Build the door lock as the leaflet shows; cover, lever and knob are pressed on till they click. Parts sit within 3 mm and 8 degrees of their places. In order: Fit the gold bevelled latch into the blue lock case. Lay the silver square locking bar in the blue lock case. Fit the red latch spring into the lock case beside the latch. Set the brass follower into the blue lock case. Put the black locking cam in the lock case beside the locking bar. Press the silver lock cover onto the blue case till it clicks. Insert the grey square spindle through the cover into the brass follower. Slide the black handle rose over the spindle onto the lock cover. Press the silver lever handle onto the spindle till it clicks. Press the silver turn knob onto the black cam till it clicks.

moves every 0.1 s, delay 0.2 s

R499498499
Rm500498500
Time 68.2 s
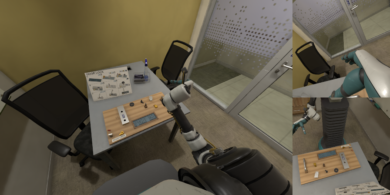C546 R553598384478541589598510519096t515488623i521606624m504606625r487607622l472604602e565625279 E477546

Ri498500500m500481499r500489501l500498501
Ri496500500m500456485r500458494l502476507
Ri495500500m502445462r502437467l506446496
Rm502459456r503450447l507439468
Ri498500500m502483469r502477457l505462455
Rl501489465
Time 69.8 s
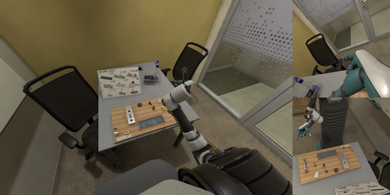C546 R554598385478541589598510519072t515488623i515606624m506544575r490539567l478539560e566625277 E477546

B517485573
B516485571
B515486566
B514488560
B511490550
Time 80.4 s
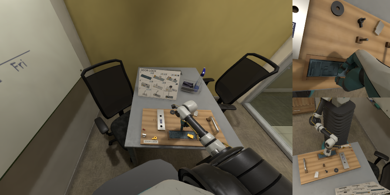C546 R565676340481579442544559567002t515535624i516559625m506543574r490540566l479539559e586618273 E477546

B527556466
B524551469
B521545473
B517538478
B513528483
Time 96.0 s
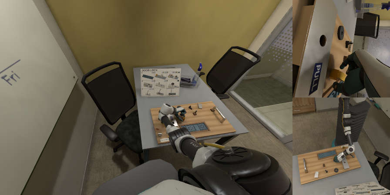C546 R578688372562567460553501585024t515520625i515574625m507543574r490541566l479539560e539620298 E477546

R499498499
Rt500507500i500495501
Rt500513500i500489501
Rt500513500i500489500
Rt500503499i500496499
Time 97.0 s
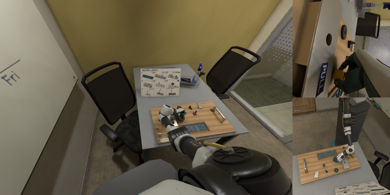C546 R578690372562567460553501585010t515529624i516565625m507543572r490540564l479539558e538620299 E477546

Ri503481494m500500497
Rm500500497r500500497l500500498
Rm500500497r500501497l500500498
hold
Rm500500497r500501497l500501498
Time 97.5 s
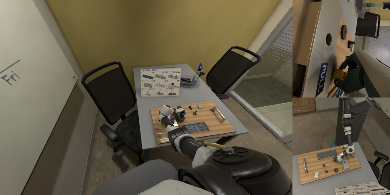C546 R579690372562567460553501585010t515530624i517565625m507544568r490540560l479540554e538620299 E477546

hold
R500499498
Rt502520493m500501498r500501499l500501499
hold
hold
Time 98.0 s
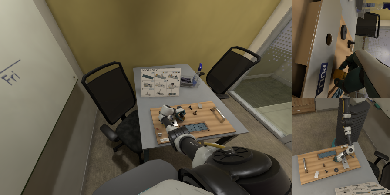C546 R579690372562567460553501585010t515530624i517565625m507544564r490541557l478541552e539620299 E477546

R500493499
R500487498
R501483496503503503500
R502482493505505507500
R502482490508507511500
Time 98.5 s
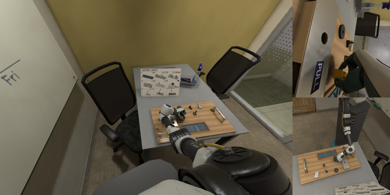C546 R579688371562568460553501585010t515530624i517565626m507545563r490542556l478542551e540621297 E477546

R502482489509509513500
R502483488510509513500
R502484488511509512500t503519494r499501500
R502487487511509512500
R502489488511509512500
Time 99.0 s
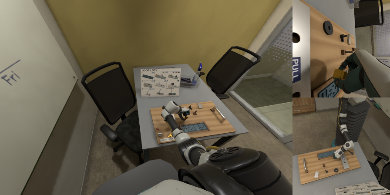C546 R579681367541584465564501577010t515530624i517565626m507545563r490542556l478542551e550626287 E477546

R502491488512509511500
R502492488512510511500
R502493487512509511500
R502494488513509510500
R501496487513509510500
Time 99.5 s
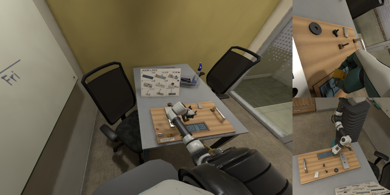C546 R579677362520595477575500566010t516530624i517565626m507545563r489543556l478542551e563627276 E477546

R501497487513509509500
R501498487514509509500
R501498487514509509500
R501499486514509509500
R501499487515509508500
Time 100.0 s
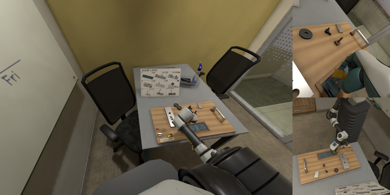C546 R580676356499600501585500552010t516530624i517565626m507545563r489543556l478542551e577624264 E477546

R500501487515510507500
R500502487515509506500
R500504487515509506500
R500506487515509506500
R500508487516509505500
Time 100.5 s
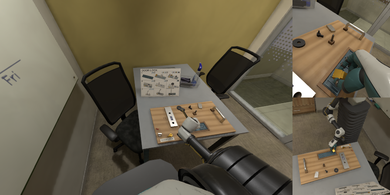C546 R580677351489596526592500539010t516530624i517565626m507545563r489543556l478542551e585620252 E477546

R500510487516509504500
R499512487516510504500
R499513488516509504500
R499512490514508503500
R499510492511506502500
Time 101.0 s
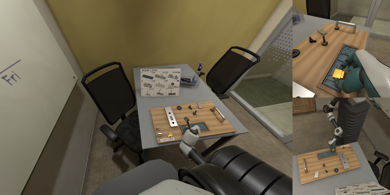C546 R580682345488582555598500522010t516530624i517565626m507545563r489543556l478542551e583620240 E477546

hold
R499501499
hold
R499499500500500500500
hold
hold
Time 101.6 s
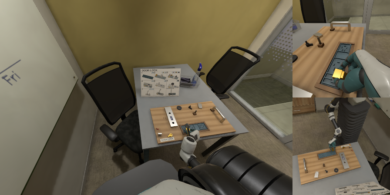C546 R581686342489574566599500515010t516530624i517565626m507545563r489543556l478542551e579622235 E477546

R498499502
R498500503
R497502505
R497502505
R497502504
R498503503
R498504501500501500500
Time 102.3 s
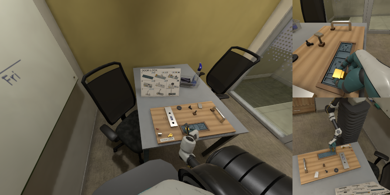C546 R580687344490574566599500515010t516530624i517565626m507545563r489543556l478542551e578623237 E477546

R499505500
R499505500
R499504500
R499502500
hold
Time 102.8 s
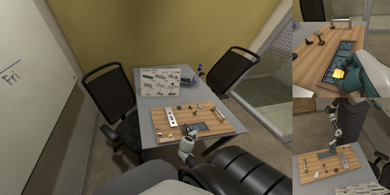C546 R580689345490574566599500515010t516530624i517565626m507545563r489543556l478542551e576624238 E477546

hold
hold
R499500501
Rt502514496i501485495
Rt501505499i500495499
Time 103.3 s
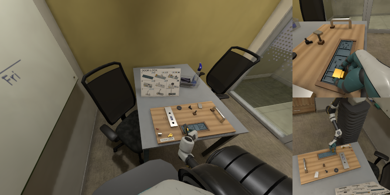C546 R580690344490574566599500515010t517531624i517566626m507545563r489543556l478542551e575624238 E477546

Rt500499500i500501500
Rt500497500i501503500
Rt500494500i501504500
Rt498491500i499505499m500499505r500498503l501498502
Rt497490501i499503500m500498507r501497504l501498506
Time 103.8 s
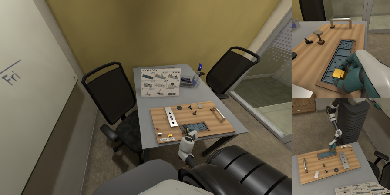C546 R580690345490574566599500515011t518530624i516568626m507545563r489543556l478542551e576625238 E477546

Rt496489501i498501500m500499508r500498507l500499504
Rt495489501i499499500m499500506l500500503
R497494500t495488501m499501504r500500504l500500502
R497488500t495487502m500500502
R497480500t495488501m500500502r500500502l501500502
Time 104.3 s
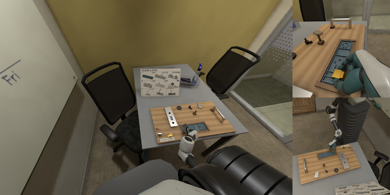C546 R580690345490574566599500514015t518527623i515572626m507543571r490540563l478540556e575624238 E477546

R499476500t500501500
R499483500t502506500l500500502
hold
Rt502504500l500499501
hold
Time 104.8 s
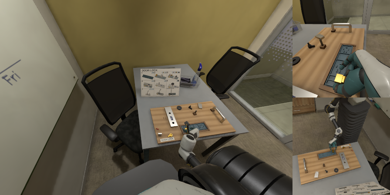C546 R580683344490574566599500515026t513517625i515572625m506543574r490540566l479540558e579622237 E477546

Rl501500500
hold
hold
R499499502
hold
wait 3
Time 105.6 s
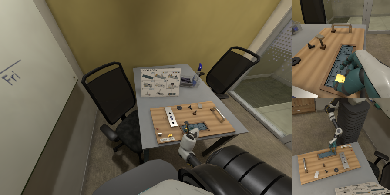C546 R580682345490574566599500515020t515522625i515572625m506543574r490540566l479539560e579622237 E477546

B499497503
B496490509
B493483516
B491478521
B489473526
B487468530
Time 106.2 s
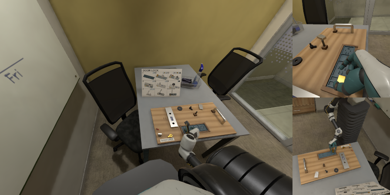C546 R581682345490574566599500514020t515522625i515572625m506543574r490540566l479539560e581622237 E477546

B486465533
R498498500 B486463534
B487464534
B487466533
B488469530
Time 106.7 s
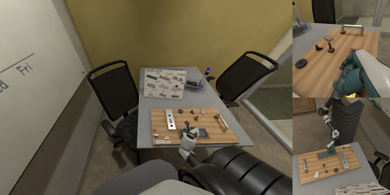C546 R580682345490574566599500514020t515522625i515572625m506543574r490540566l479539560e579622237 E477546

B489472526
B491477521
B493483516
B495489510
hold
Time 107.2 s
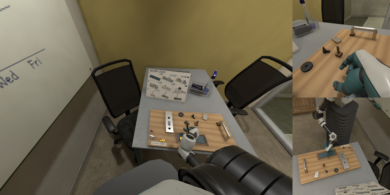C546 R579682345490574566599501515020t515522625i515572625m506543574r490540566l479539560e578622237 E477546

hold
hold
hold
hold
R502498501t500499500i500501500
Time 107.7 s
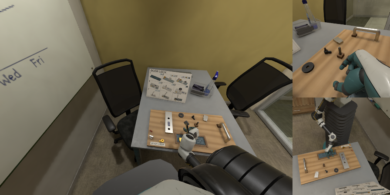C546 R579682345490574566599500515020t515522625i515572625m506543574r490540566l479539560e579622237 E477546

R506489504500503500500t500493500i500507500
R512479508499506500500
R522472513498509500500
R530470518498512499500
R537475522497515499500
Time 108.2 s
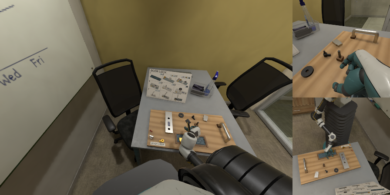C546 R582678346492575566599501511028t515517625i515577626m506543574r490540566l479539560e582621239 E477546

R540482523497517500500
R543490524497518500500
R543498524497518500500
R542507524497517500500
R540513523497516500500
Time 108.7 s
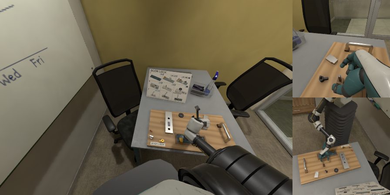C546 R602668357509577563599501485030t515515625i515579625m506543574r490540566l479539560e592615255 E477546

R536520520498515500500
R531526518498513500500
R523527514499510500500
R517524510499507500500
R509516505499504500500
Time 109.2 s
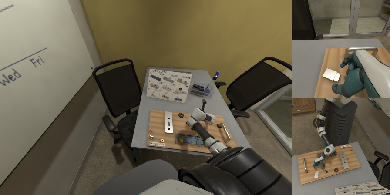C546 R623677368525580554591500459031t515515625i515579625m506543574r490540566l479539560e582618275 E477546

hold
R499500499
hold
hold
hold
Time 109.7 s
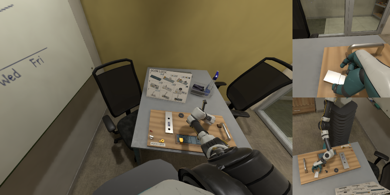C546 R628684370528581551588500452031t515515625i515579625m506543574r490540566l479539560e574619284 E477546

hold
R498498499
hold
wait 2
R503505505
R506513511
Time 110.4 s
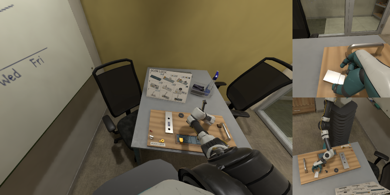C546 R628684370528581552588500452031t515515625i515579625m506543574r490540566l479539560e574619284 E477546

R504515510
R501512505
R499506501
hold
hold
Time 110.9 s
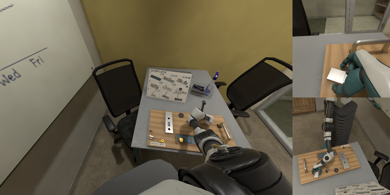C546 R630690374528581551588500452031t515515625i515579625m506543574r490540566l479539560e567616294 E477546

Rt500508500i500494500
Rt500514500i500488500
Ri500488500
Rt500503499i500497499
Rt501511497i502489497m500500498r500500498l500500498
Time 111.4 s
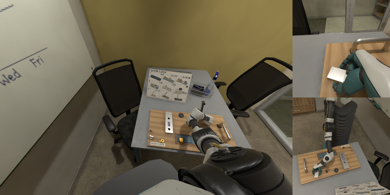C546 R630691374528581552588500452021t515522625i515573626m506543574r490540566l479539560e566616296 E477546

Rt502520494i503480494m500500497r500500497
Rt502525492i503476493m500500497l501500497
Rm500500497r500500497
Rt502525492i503475492m500500497r500500497l501501498
Rm500500497l500500498
R499497498m500500497r500500497l500500498
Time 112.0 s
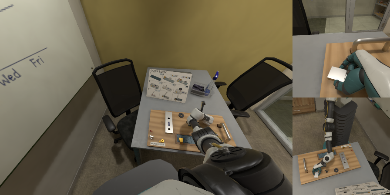C546 R630691374528581551588500452016t515525624i515570625m506543571r490540563l479539557e566616296 E477546

hold
R499494498t503525492m500500497r500501497l500501498
R499488498
R498482496m500500497r500501498l500501498
R494478492501499500500
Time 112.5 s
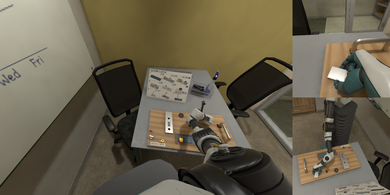C546 R630690374528581551588500452016t515526624i515570625m506543566r490540558l478540553e566616295 E477546

R491476488501498500500
R488473484500497500500m500501499r500501499l500501499
R484471481500496500500
R481469478500495500500
R477470472500494500500m500501499r499502499
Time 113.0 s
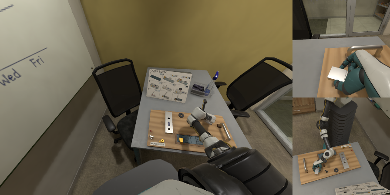C546 R627681370527581553589500454016t515526624i515570625m506543564r490541557l478541552e577618280 E477546

R472472466500493500500
R468479461500492500500
R466487459500491500500
R465495459500491500500
R464501459500491500500
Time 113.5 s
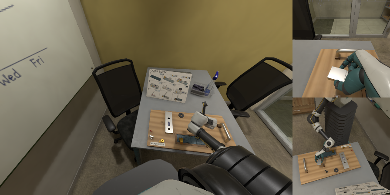C546 R613667353520581555594500466017t515526624i515570625m506545562r489543556l478542551e594612261 E477546

R466509461500491500500
R468518462500492500500
R470528465500493500500
R473534469500493500500
R479532477500494500500
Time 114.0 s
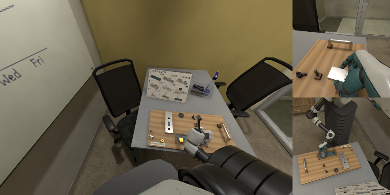C546 R596672332511581558598500481017t515526624i515570625m506545562r489543556l478542551e593613240 E477546

R484526483500496500500
R491515491
hold
hold
hold
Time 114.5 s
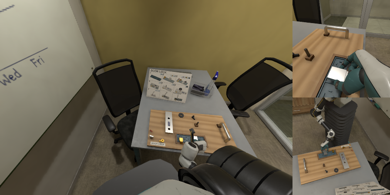C546 R588685323508581559599500487017t515526624i515570625m506545562r489543556l478542551e579619227 E477546

hold
hold
R499498501
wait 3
R499499501
R499501503
R499502504
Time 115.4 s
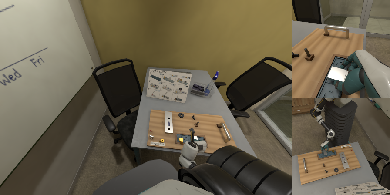C546 R588685323507581558599500487017t515526624i515570625m506545562r489543556l478542551e579619227 E477546

R499502505
R499502505500499500500
R499503503t504525492
R499504501
R499504500
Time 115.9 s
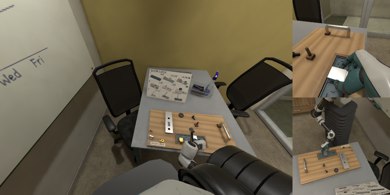C546 R588687325507581558599500488017t515526624i515570625m506545562r489543556l478542551e578620229 E477546

R499504500
R499504500
R499503500
R499498500
R499497501
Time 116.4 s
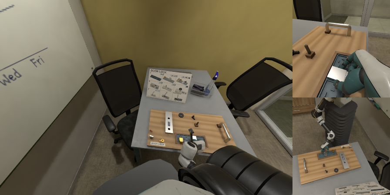C546 R588690325507581559599500488017t516525624i515570625m506545562r489543556l478542551e577621229 E477546

hold
hold
hold
hold
hold
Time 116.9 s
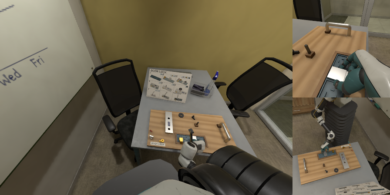C546 R588690325507581558599500488017t516525624i515570625m506545562r489543556l478542551e577621229 E477546

R499499500
R499500501t502519495i503481495
Rt501506499i501493499
Rt500499500i500501500
Rt500497500i499503500
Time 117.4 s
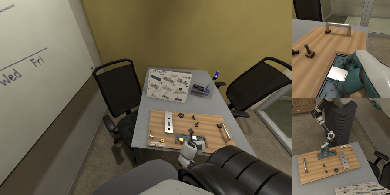C546 R588690325507581559599500488017t516525624i515570625m506545562r489543556l478542551e577621229 E477546

R499500500t500496500i499505500
R499500500t500493500i500507500m500499505r500498504l501498503
Rt500495500i500508500m500498507l500499503
Ri500509500m500499508r500498507l501498505
Ri500509501m500500506r500500504
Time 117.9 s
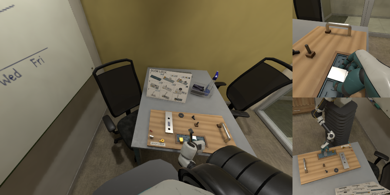C546 R588690325507581559599500488023t515520624i515572625m506545563r490543556l478541552e577622229 E477546

Ri499509501m500500505r500500502
R500498500i499510501m500500503r500500502l500500502
R500493500i499510500
R501485500i499510500r500500502l500500502
R500475500i499505500r500500502
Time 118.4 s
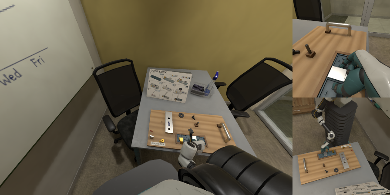C546 R588690326507581559599500488027t515518624i516575625m506543573r490541563l478539557e577622229 E477546

R499470500i500495500l501500501
R498478500i501493500l501500501
Ri501494500r500499501
Ri500497500
hold
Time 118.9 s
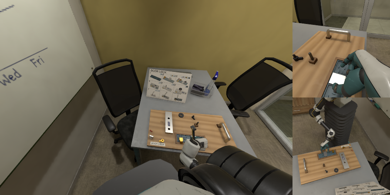C546 R588680325507581558599500488029t515517624i515579625m506543574r490541565l479539559e583618228 E477546

R499498501
Ri500501500
Rt500493501i500508501
Rt500483501i500519501
Rt500475499i500524499
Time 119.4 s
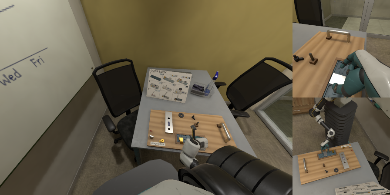C546 R588679325507581559599500488028t515517624i515577625m506543574r490540566l479539559e583618228 E477546

Rt500478497i500520497
hold
Rt500494499
hold
hold
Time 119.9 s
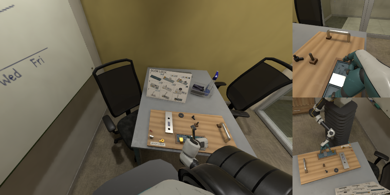C546 R588679325507581559599500488070t515489623i515605624m506543574r490540566l479539559e583618228 E477546

hold
B499501503
B497503513
B493507528
B489510542
B486512553
